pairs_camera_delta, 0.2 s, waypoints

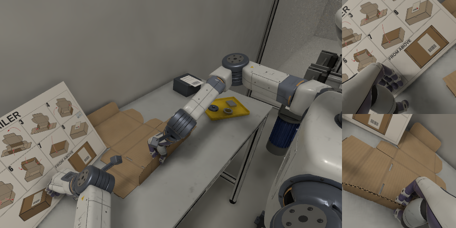R -46 173 885, 4 87 48, -73 -31 61, 0, tips 12 37 123, 20 48 123, 4 51 123, -13 53 121, -29 54 110. L -314 243 740, -28 71 65, 81 54 -24, 32, tips 15 -24 125, 21 -69 125, 4 -71 126, -12 -70 121, -27 -72 109. Base. Camera 675, 7 -82 -57

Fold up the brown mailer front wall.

R: position x=+0 y=+6 z=-5 rotation rx=-0.4 ry=+1.0 rz=+0.2 thumb thumb_x=+8 thumb_y=+37 thumb_z=-20 index index_x=-1 index_y=-16 index_z=-9 middle middle_x=+0 middle_y=-5 middle_z=-3 ring ring_x=+1 ring_y=-7 ring_z=-3 little little_x=+0 little_y=-1 little_z=+0 | L: position x=-10 y=+0 z=+1 rotation rx=-0.1 ry=+2.5 rz=+1.1 grip=+1 thumb thumb_x=+0 thumb_y=+0 thumb_z=+0 index index_x=+0 index_y=+1 index_z=+1 middle middle_x=+0 middle_y=-2 middle_z=+1 ring ring_x=+0 ring_y=+0 ring_z=+0 little little_x=+0 little_y=+0 little_z=+0 | base forward=+0 left=+0 turn_left=+0.0
